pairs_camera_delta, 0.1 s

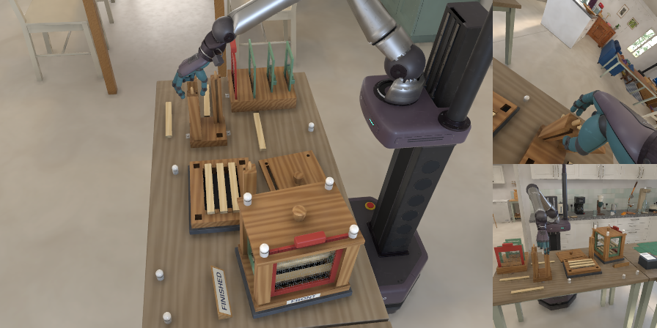R -174 -230 1436, 0 70 72, -99 7 -7, 48, tips 15 15 125, 24 78 126, 6 78 125, -10 40 66, -21 39 60. Base. Camera 1915, 0 -70 -72

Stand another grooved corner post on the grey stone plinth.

position x=+0 y=+5 z=+6 grip=+1 thumb thumb_x=+0 thumb_y=+0 thumb_z=+0 index index_x=+0 index_y=+0 index_z=+0 middle middle_x=+0 middle_y=+1 middle_z=+0 ring ring_x=+0 ring_y=+0 ring_z=+0 little little_x=+0 little_y=+0 little_z=+0
